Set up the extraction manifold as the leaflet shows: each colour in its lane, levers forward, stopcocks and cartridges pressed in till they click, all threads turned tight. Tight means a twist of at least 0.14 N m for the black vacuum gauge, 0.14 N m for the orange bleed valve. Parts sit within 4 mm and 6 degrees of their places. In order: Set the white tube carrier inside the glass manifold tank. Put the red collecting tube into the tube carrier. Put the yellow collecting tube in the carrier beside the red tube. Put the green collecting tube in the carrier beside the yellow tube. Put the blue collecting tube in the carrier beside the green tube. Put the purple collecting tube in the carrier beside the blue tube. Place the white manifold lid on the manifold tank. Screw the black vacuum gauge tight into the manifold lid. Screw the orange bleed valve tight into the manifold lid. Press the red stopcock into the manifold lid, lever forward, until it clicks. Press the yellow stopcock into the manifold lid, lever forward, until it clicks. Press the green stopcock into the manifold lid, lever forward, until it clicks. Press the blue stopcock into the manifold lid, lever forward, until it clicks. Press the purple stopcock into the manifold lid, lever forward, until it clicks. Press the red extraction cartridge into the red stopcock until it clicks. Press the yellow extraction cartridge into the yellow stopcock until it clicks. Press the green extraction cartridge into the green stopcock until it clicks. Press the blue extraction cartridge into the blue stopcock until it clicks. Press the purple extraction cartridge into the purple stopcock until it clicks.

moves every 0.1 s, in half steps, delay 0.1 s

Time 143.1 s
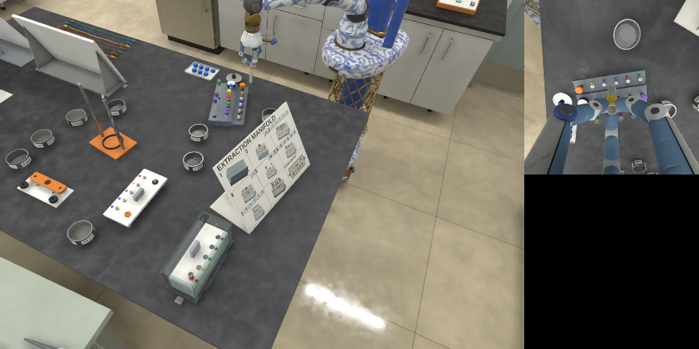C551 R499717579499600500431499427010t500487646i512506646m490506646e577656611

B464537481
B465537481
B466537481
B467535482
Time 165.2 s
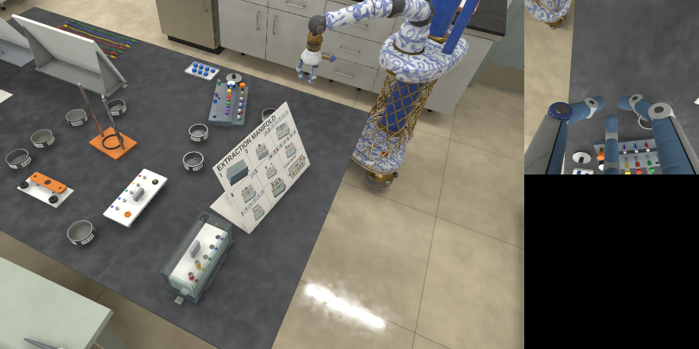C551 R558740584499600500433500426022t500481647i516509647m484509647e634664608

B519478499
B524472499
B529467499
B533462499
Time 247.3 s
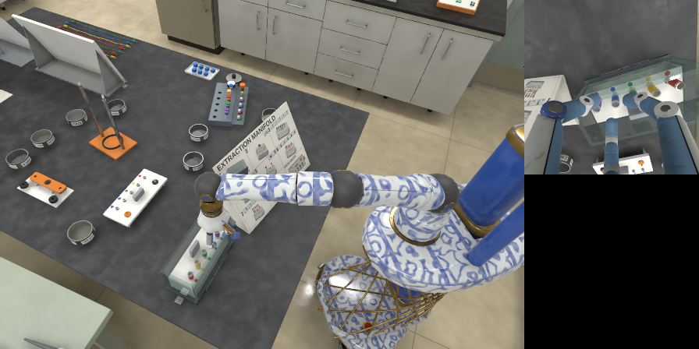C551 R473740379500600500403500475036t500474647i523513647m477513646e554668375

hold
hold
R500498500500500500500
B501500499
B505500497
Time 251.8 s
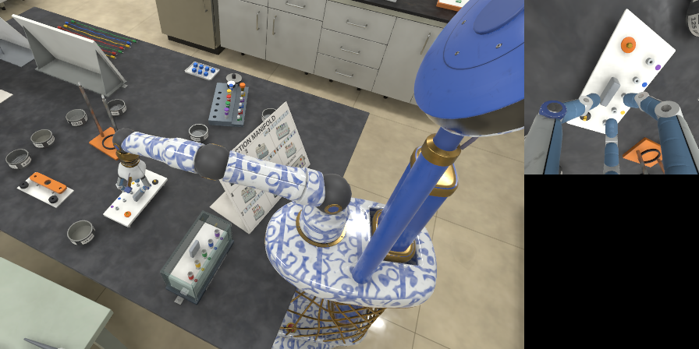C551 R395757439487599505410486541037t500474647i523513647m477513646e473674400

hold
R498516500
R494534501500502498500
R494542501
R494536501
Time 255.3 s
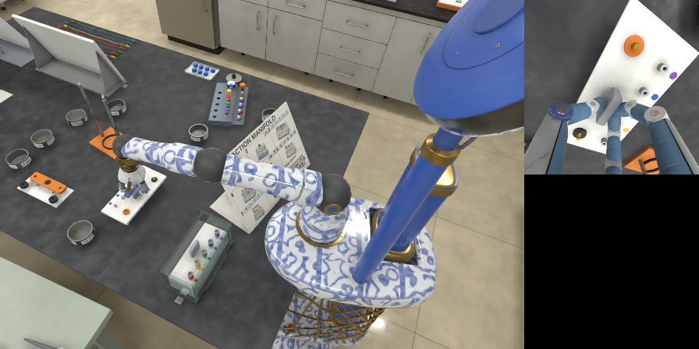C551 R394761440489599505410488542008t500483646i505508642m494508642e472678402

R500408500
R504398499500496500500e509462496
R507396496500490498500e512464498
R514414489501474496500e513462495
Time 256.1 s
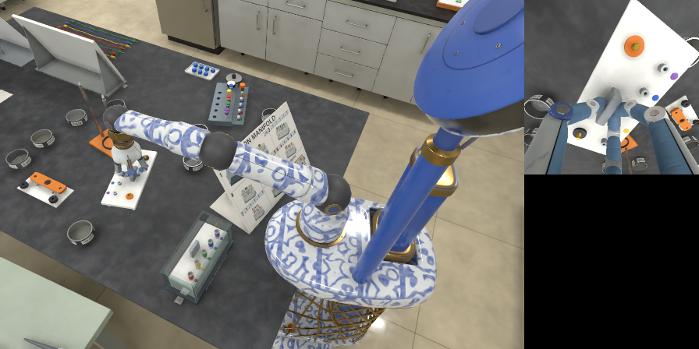C551 R400732434492600503400492497008t500483646i505507642m494507642e479659398

R535488472502430491500
R535486472500430492500
R535484472500430492500
R533486473501432494500e521468485
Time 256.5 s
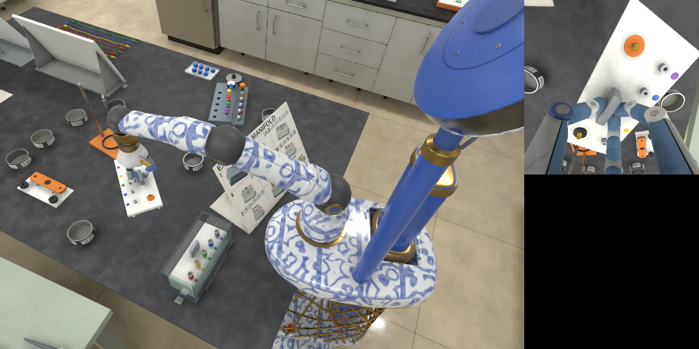C551 R408730428496600501415497447008t500483646i505508642m494507642e484651395

R533486473501432494500
R533486473501430494500
R533486471499430494500
R532488469499430494500
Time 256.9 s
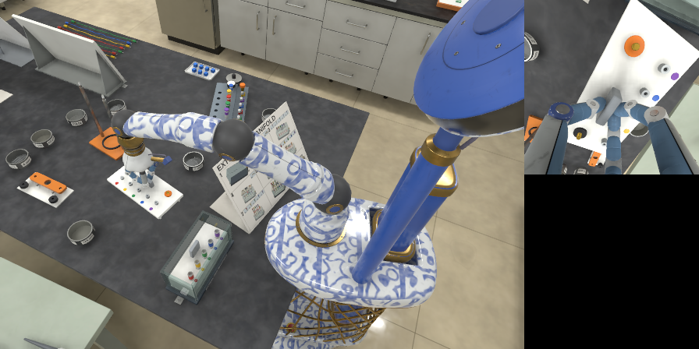C551 R415727422499600500452500412008t500483646i505507642m494507642e489644393

R532492469499430494500
R528494468497430495500
R523494464495432495500
R518494461495432495500e511490494
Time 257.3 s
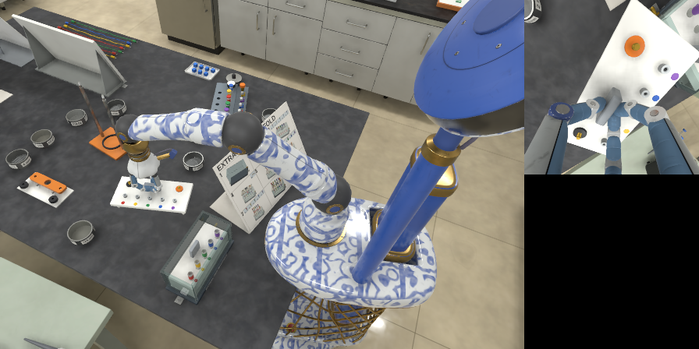C551 R421726415503600498503498400008t500483646i505507642m494507642e494639393

R514496458495430495500e507494492
R505496458495430495500
R500496459493432497500
R493496458493432497500
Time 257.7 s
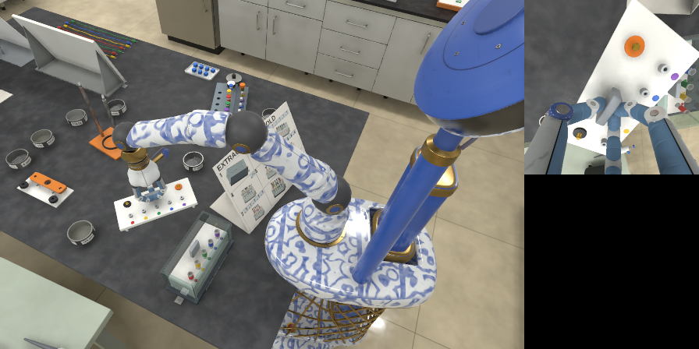C551 R422726406507600497552494415008t500483646i505507642m494507642e495638392

R489496457493432497500
R486496460491434498500
R486496464491440498500
R491496475493456497500
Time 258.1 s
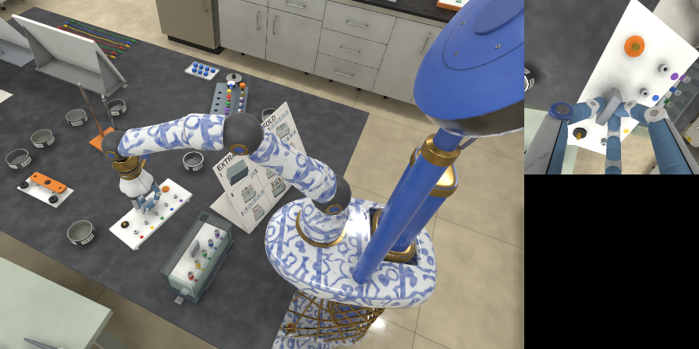C551 R420726397511599496586488450008t500483646i505507642m494507642e492641393

R496496489496480499500
R500498498498496500500
hold
hold
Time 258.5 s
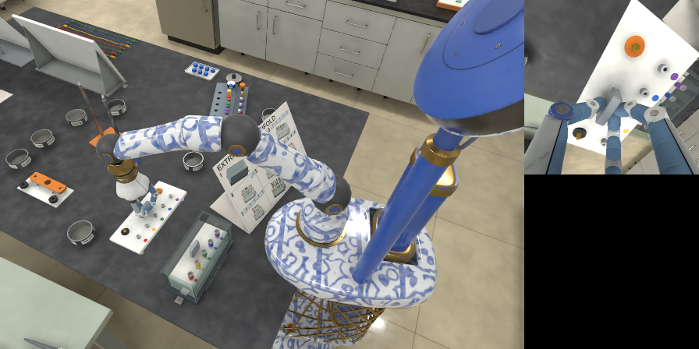C551 R419726396511599495590488458008t500483646i505507642m494507642e491642393

hold
R520496490500500502500
R545498478501500504500
R565496468502498508500e561444477
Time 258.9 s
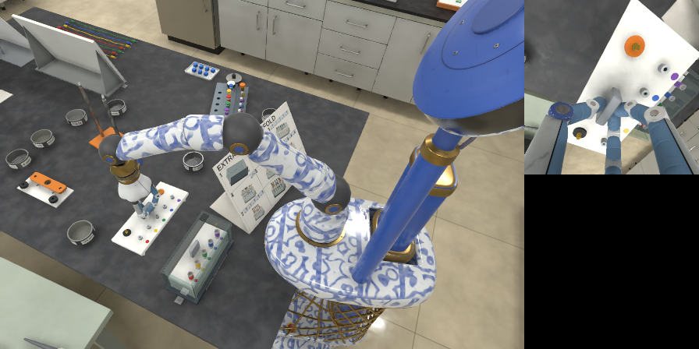C551 R424726394510599495590489458008t500483646i505507642m494507642e495637392

R576496462502498508500
R581496458502500508500
R582498460502500508500
R582498460502498508500i484486486
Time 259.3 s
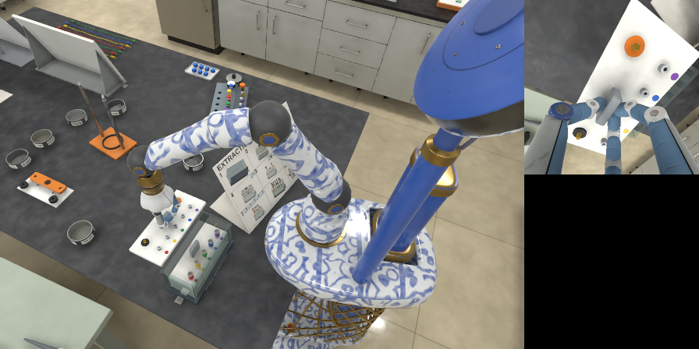C551 R440726385503600497591496458008t500483646i505507642m494507642e511625388

R580498461502498508500
R568502465501500506500
R554510474501500504500
R532520485500500502500
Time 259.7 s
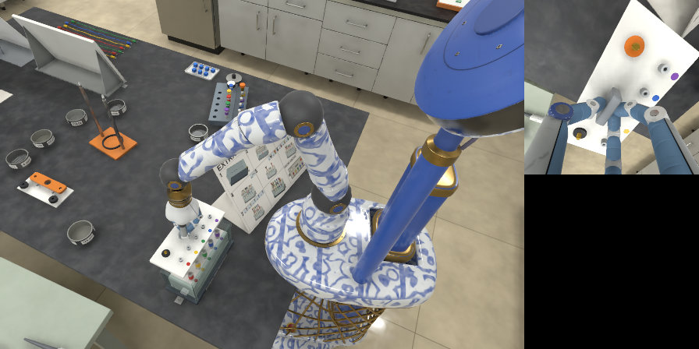C551 R455727378497600498591502459008t500483646i505507642m494507642e524619387

R513524493
R502520498
R500516500
R503508505
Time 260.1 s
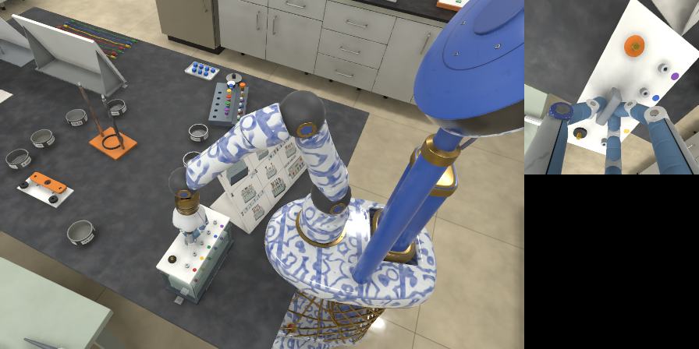C551 R456732377497600498591502459008t500483646i505507642m494507642e523620387

R506502509
R503500505502500500500
R500502498505500497500
R502502491
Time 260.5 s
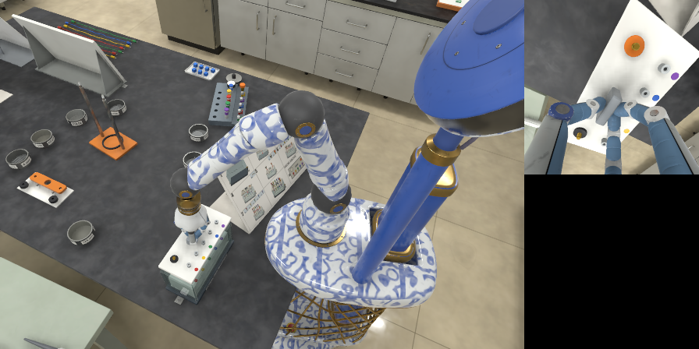C551 R457733378498600500591502459008t500483646i505507642m494507642e522620386

R506502491502500498500
R504504497499500494500
R498508498496500489500
R494512499493500487500
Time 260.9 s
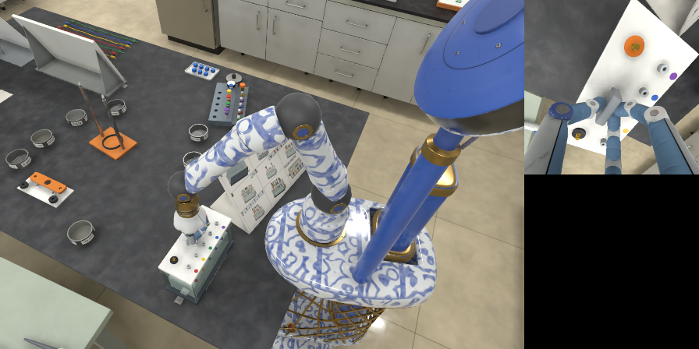C551 R457735378502600500591498458008t500483646i506507642m494507642e520621386

R494510499494500491500
R497506496497500495500
R499502496
hold
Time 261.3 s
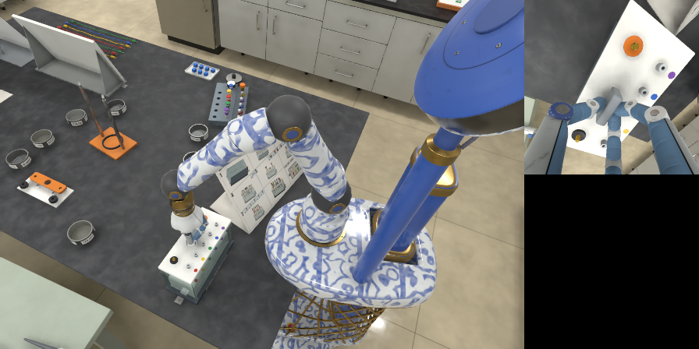C551 R456736378506600497591493458008t500483646i506508642m495508642e517622386

hold
R499504494
R499508494
hold
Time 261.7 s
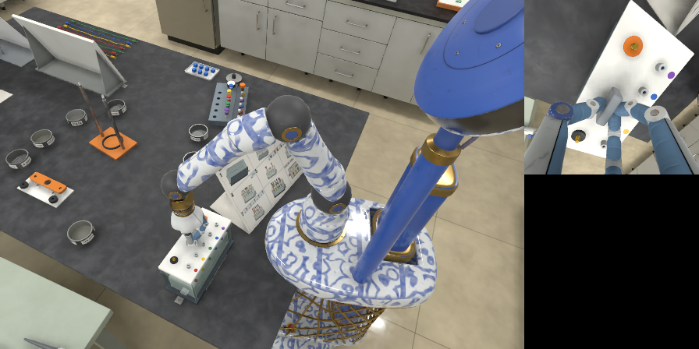C551 R457737379506600497591493458008t500483646i506508642m495508642e516623386

hold
Ri482485485m515487487
hold
R498502492
R498506492
R498508492
R498506492
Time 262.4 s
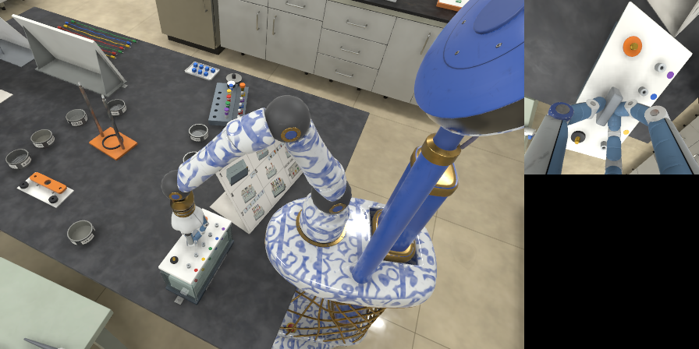C551 R456737379506600497591493458008t500483646i506507642m495507641e516623386

hold
hold
hold
R501490496
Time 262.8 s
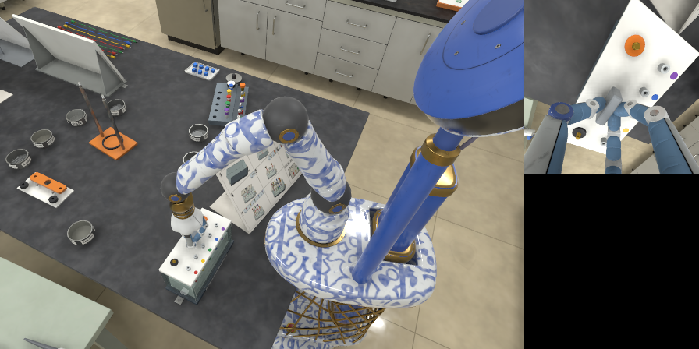C551 R456738378506600497591493458008t500483646i506507642m495507642e515623386

R500480498
R500472500i483486486m516487487
R500470502
R500472502
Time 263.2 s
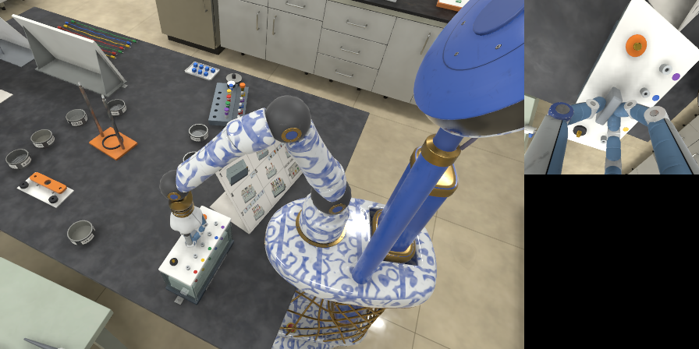C551 R456734378506600497591493459008t500483646i505508642m494507642e518622387

R500476502
R498484500i484486487
hold
R500498500m516488488
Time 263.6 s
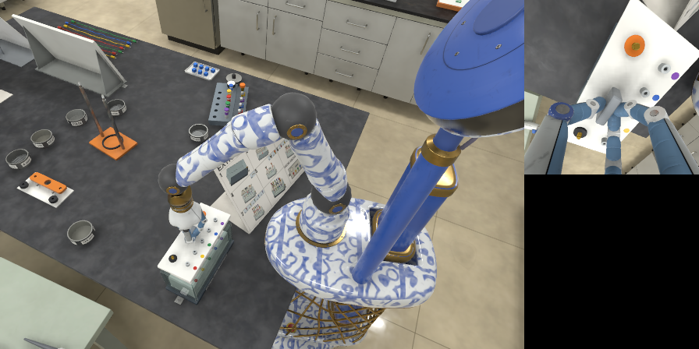C551 R456730378506600497591493459008t500483646i505508642m494507642e519621387

hold
hold
hold
hold
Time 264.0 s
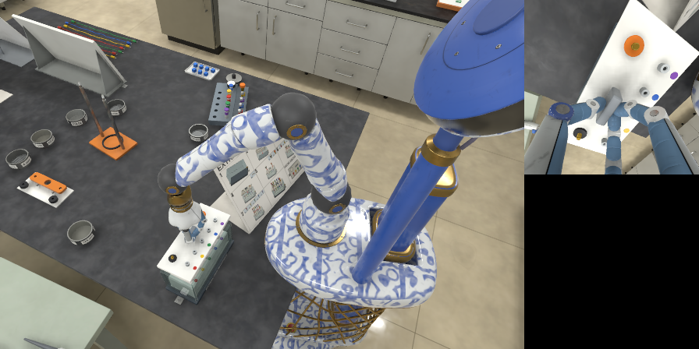C551 R456731378506600497591493459008t500483646i505508642m494508642e519621387

hold
R500500500t500522487i485486487m515488488
hold
hold
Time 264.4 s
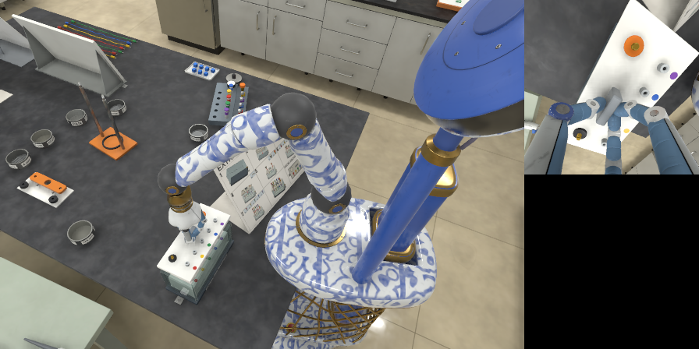C551 R456731378506600497591493459008t500483646i505508642m494508642e519621387

R502496502
R504492501501500504500
R506484499501500514500
R508486498501502516500
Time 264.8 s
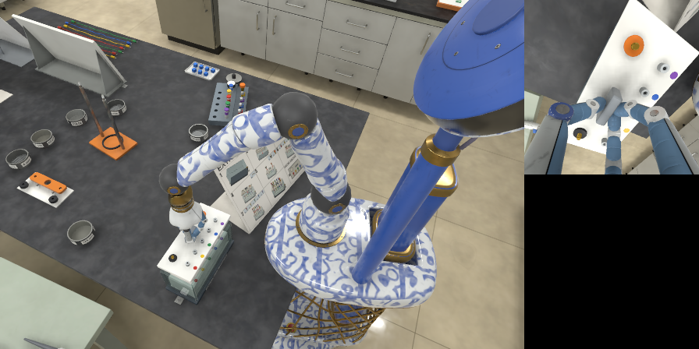C551 R456730378502600498591497459008t500483646i505508642m494508642e522620388

R506502499
R500516500500500502500t500522488i484486486m516487487
R498518500
R503510504
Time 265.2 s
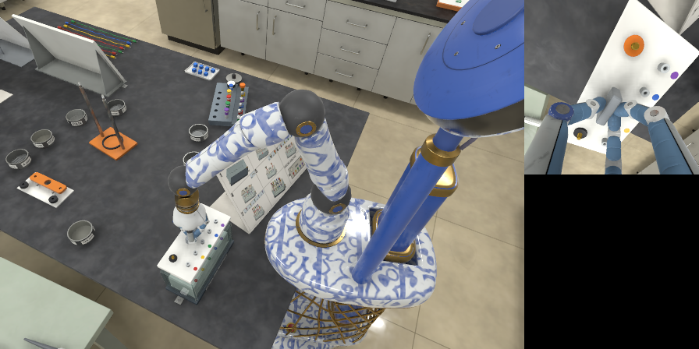C551 R457732378498600498591501458008t500483646i505508642m494508642e523620387

R506504507
R504502507502500500500
R500502502506500499500
R501502496505500497500t500521489i485487488m515487488e495502485
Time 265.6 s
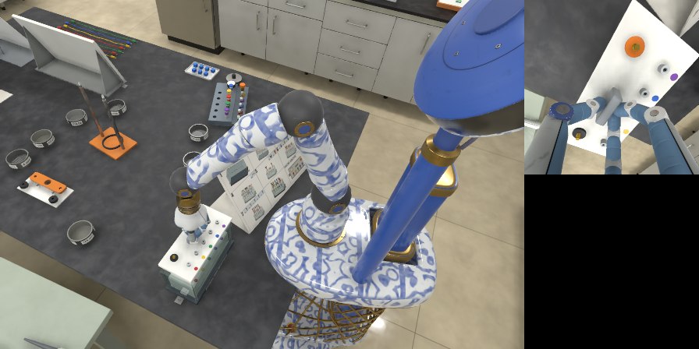C551 R457733379498600500591502458008t500483646i505508642m494507642e522620387

R506502491
R507502492499500496500
R500504498496500493500
R494508501496500489500i486487488m514488489
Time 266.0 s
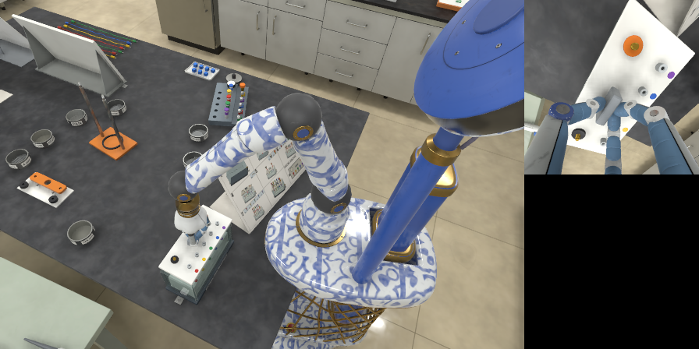C551 R458734378501600500591499458008t500483646i505508643m494507642e521621385

R494510501496500489500t500521489
R496508503496500491500t500520489
hold
hold
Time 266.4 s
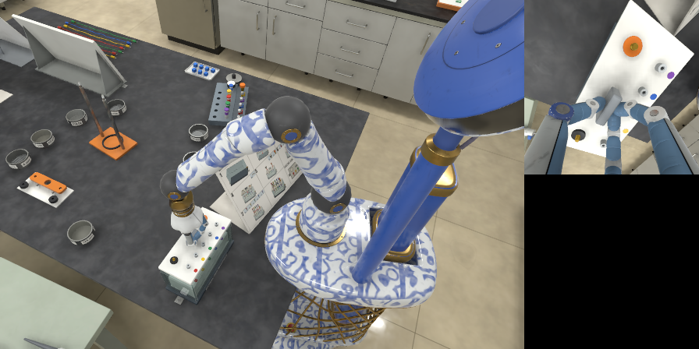C551 R456736378507600498590492458008t500483646i506507643m494507642e516623386

hold
Ri486488489m513489490
R500502500500500498500
R499512496501498494500
R497518496502498491500
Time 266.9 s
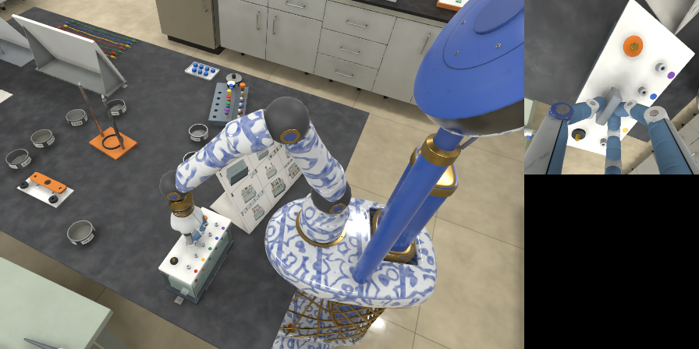C551 R456737378508600498590492458008t500483646i505508643m494507642e514624385

R500516498
R502510498
hold
R502504498
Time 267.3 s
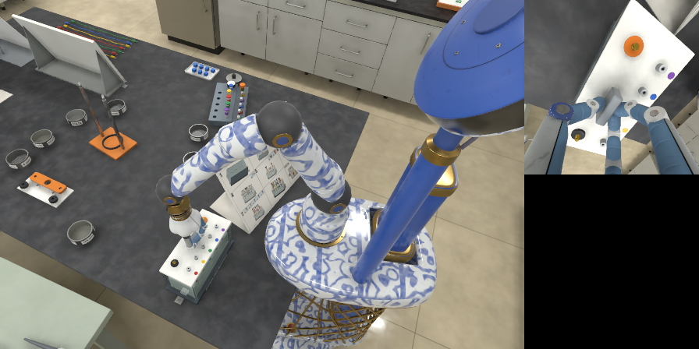C551 R456740378511599499590490459008t500483646i506508643m494508642e512625385

Rt500520489i486487488m514488489
hold
R502506498t500511495i492493495m507494495
R502504498t500501500i500500501m501500500
R502502498t500499500i501500500m499500500
R502502498t500499500i501501500m499500500
R502496500t500499499i502501499m498501499
R502484500t500498500m498501500
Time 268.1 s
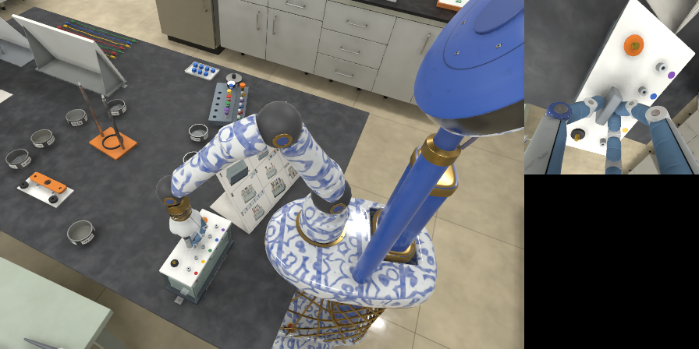C551 R456739378511599499590489459013t500480647i507509643m492509643e512625385

R500468500500502502500t500497499i504502500m496502500
R500452500501508506500t500490500i513505503m487505503
R498452498502520510500t500488500i517507503m483507503
R495470497503534516500i515505503m485505503
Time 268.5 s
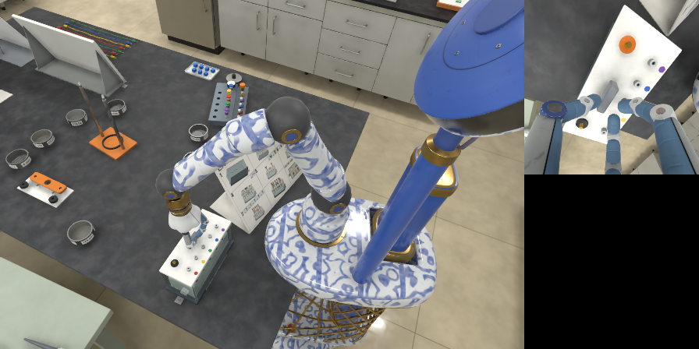C551 R456731378507600499588493452034t500470646i518514645m481513645e519621386

R495488497503532514500t500497500i510503501
R498496498502516508500i505501501
Rm498501500
Rm498501500
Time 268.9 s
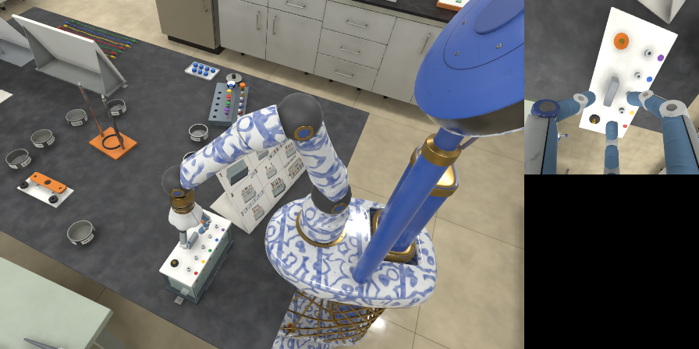C551 R455729377500600500580500440049t500467646i528516647m472516646e522620385

Ri501500500
hold
B498498501
B495496501
B493494502
B491492503
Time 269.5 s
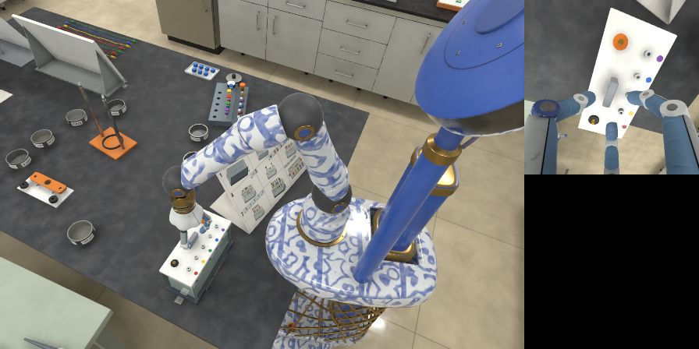C551 R457729378500600500580500440050t500467646i529516647m471517646e524620386

B488490504
B485488505
B483486506
B481484507
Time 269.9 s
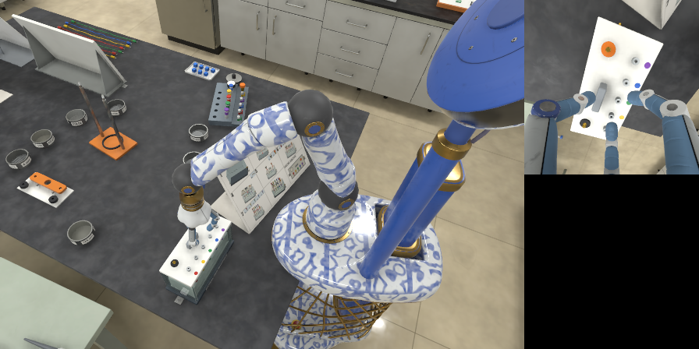C551 R463729380500600500581500441050t500467646i529516647m471517646e531620390

B479482507
B476480508
B474478509
B472476509
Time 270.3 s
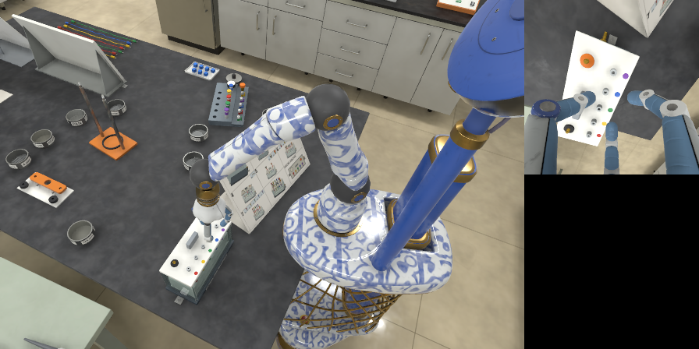C551 R474729385500600500582500443050t500467646i529516647m471517646e542620396

B470475510
B468473511
B467472511
B465470511
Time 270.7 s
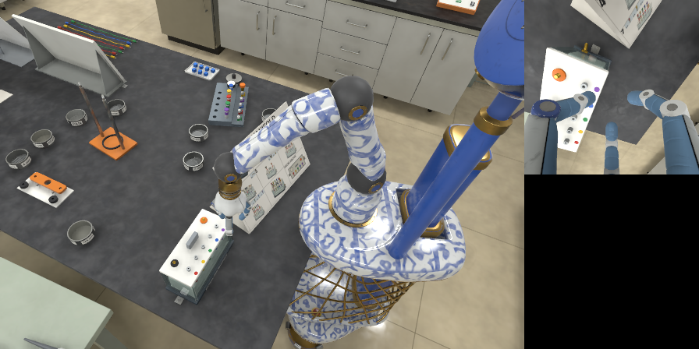C551 R489729391500600500584500446050t500467646i529516647m471517646e557620405

B464469512
B462468513
B460467513
B459465514
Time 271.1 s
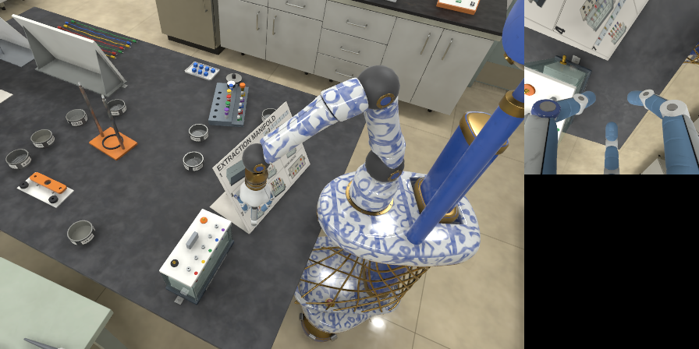C551 R506730399500600500586500449050t500467646i529516647m471517646e574620416

B459464514
B457464514
B456463515
B456462515
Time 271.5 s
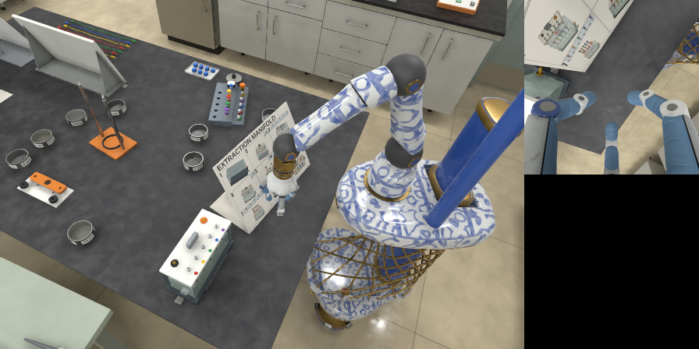C551 R526730410500600500588500453050t500467646i529516647m471517646e594620430

B455461515
B455461515
B454461516
B454461516
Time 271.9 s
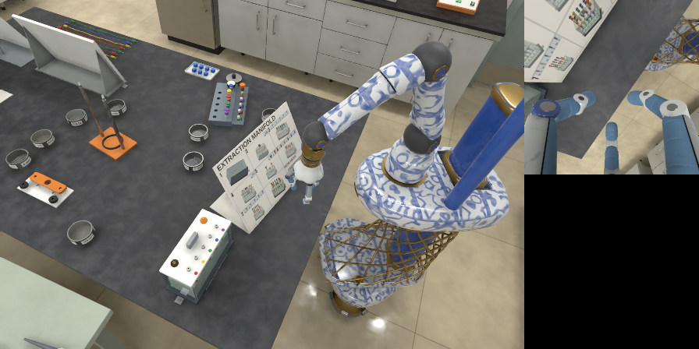C551 R547729422500600500590500457050t500467646i529516647m471517646e613620445

B454461515
B454461515
B454461515
B454461515
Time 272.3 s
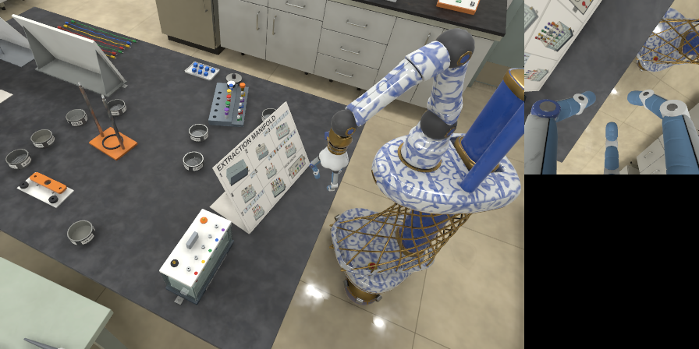C551 R567729435500600500592500461050t500467646i529516647m471517646e633620461

B455461515
B456462515
B456463515
B457463515
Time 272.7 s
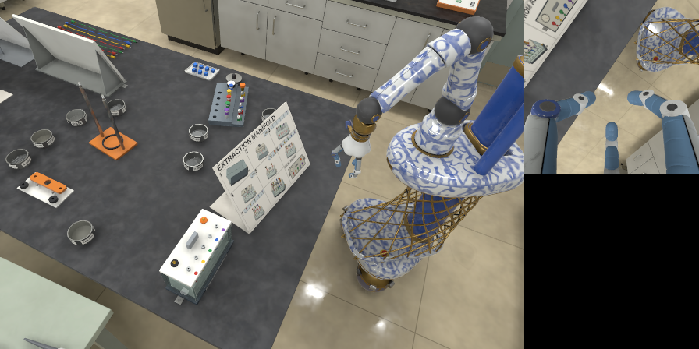C551 R586729449500600500594500465050t500467646i529516647m471517646e651620478

B458464514
B459465514
B460466514
B462467513
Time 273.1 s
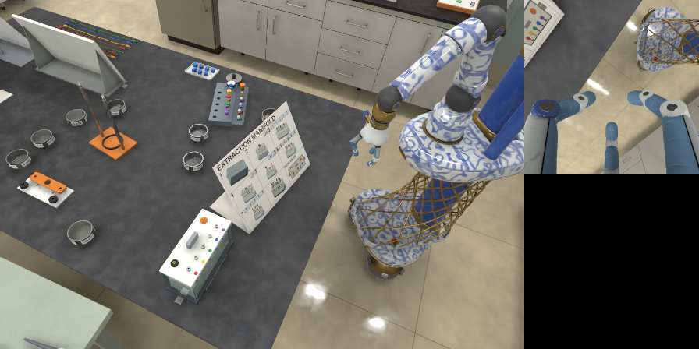C551 R604729463500600500595500469050t500467646i529516647m471517646e667620494

B463469512
B464470512
B466471511
B468473511
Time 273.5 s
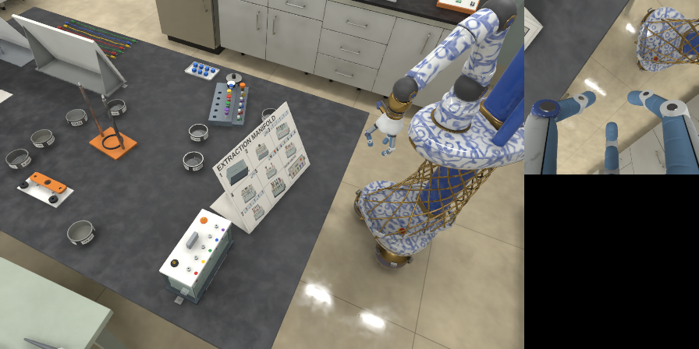C551 R619729475500600500596500473050t500467646i529516647m471517646e680620508

B470475510
B472476509
B474478509
B476479508
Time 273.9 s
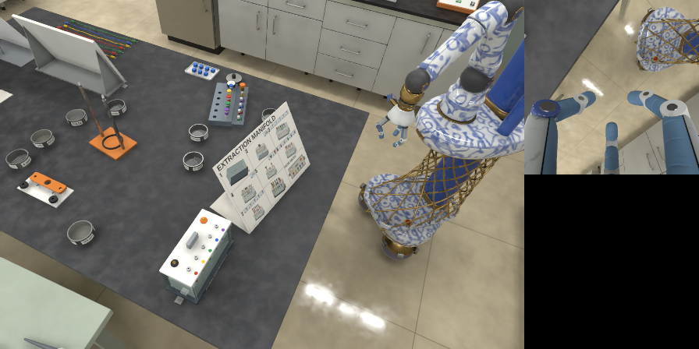C551 R630729486500600500597500476050t500467646i529516647m471517646e690620520

B478481507
B480483507
B482486506
B485488505
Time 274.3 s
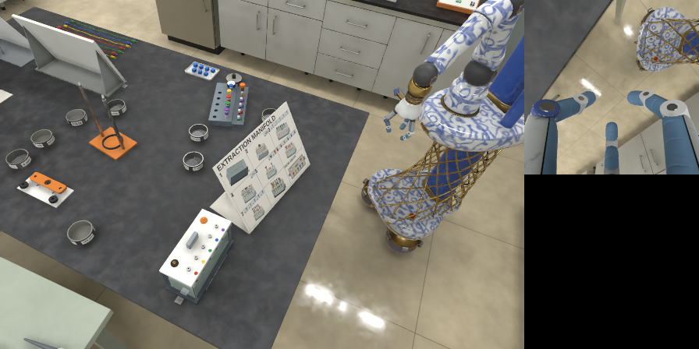C551 R638729494500600500597500478050t500467646i529516647m471517646e697620529

R500500500 B487489504
B490491504
B492494503
B495496502
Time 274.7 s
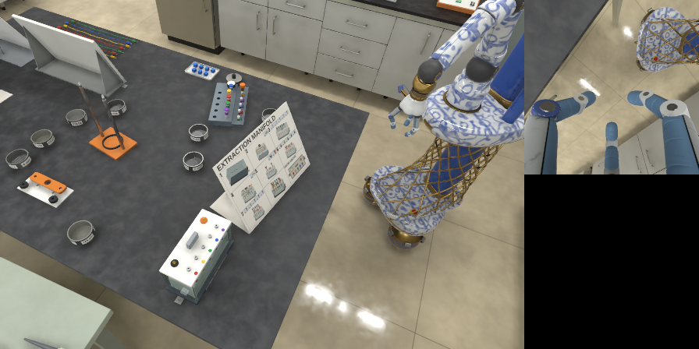C551 R643729498500600500598500479050t500467646i529516647m471517646e701620533

B497497501
B499497500
B500494500
B501487500
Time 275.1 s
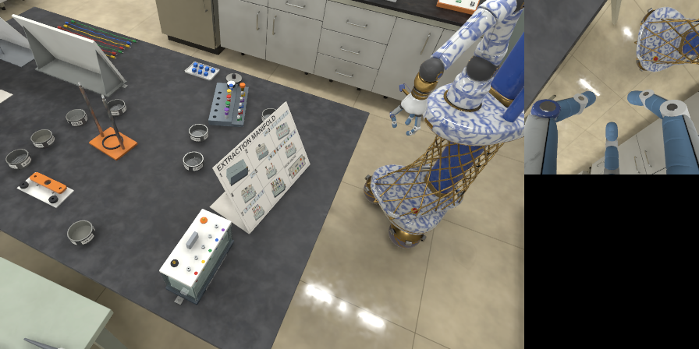C551 R644729499500600500598500479050t500467646i529516647m471517646e701620535

B502479500
B502472500
B502465501
B503459501
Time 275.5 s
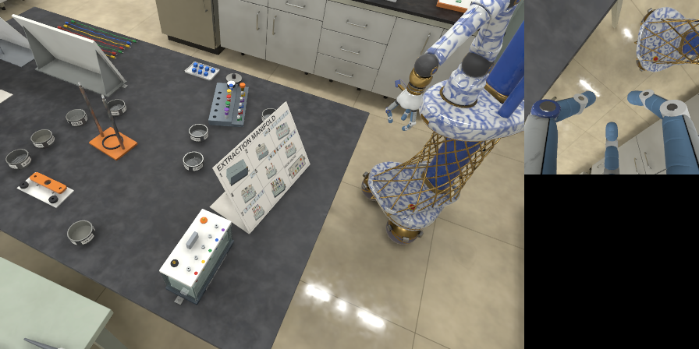C551 R640730509500600500598500479050t500467646i529516647m471517646e697620546

B504454501
B504449501
B503444501
B503441501
